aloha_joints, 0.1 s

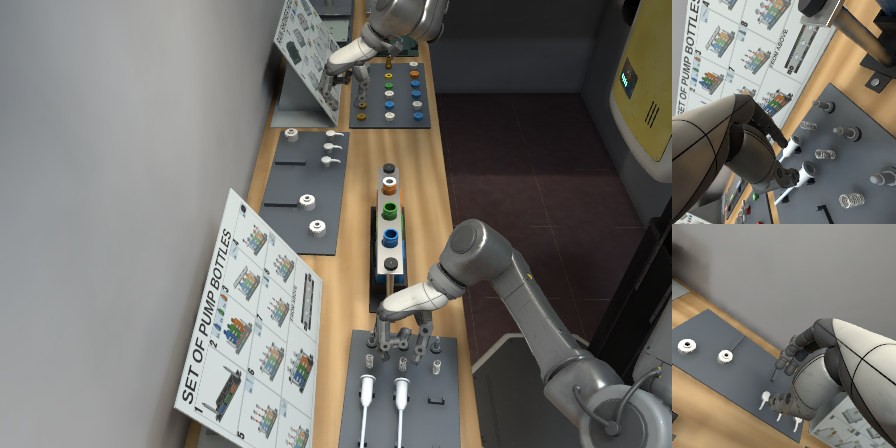R joints 82 77 -113 124 26 -46 99, 601 -302 1082, 0 0 -100, 100 0 0, 33, tips 15 26 134, 26 75 135, 7 75 135, -11 44 71. L joints 25 46 -71 121 -7 -96 64, 494 249 932, 4 47 -88, -100 7 0, 19, tips 14 -26 135, 17 -76 136, 7 -47 80, -11 -44 72. Torso joints 901. Base. Camera 550 769 1760, 6 -71 -70, -100 -4 -4
[0.441, 0.804, -1.247, 2.113, -0.117, -1.669, 1.115, 0.19, 0.014, -0.026, 0.135, 0.017, -0.076, 0.136, 0.007, -0.047, 0.080, -0.011, -0.044, 0.072, 1.426, 1.346, -1.976, 2.171, 0.461, -0.811, 1.732, 0.32, 0.015, 0.026, 0.134, 0.026, 0.075, 0.135, 0.007, 0.075, 0.135, -0.011, 0.044, 0.071, 0.901, 0.000, 0.000, 0.000]

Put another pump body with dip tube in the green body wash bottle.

[0.434, 0.808, -1.288, 2.046, -0.176, -1.673, 1.093, 0.19, 0.014, -0.026, 0.135, 0.016, -0.076, 0.136, 0.007, -0.048, 0.080, -0.011, -0.044, 0.071, 1.426, 1.346, -1.976, 2.170, 0.460, -0.811, 1.732, 0.32, 0.015, 0.025, 0.134, 0.026, 0.075, 0.135, 0.007, 0.075, 0.135, -0.011, 0.043, 0.070, 0.901, 0.000, 0.000, 0.000]
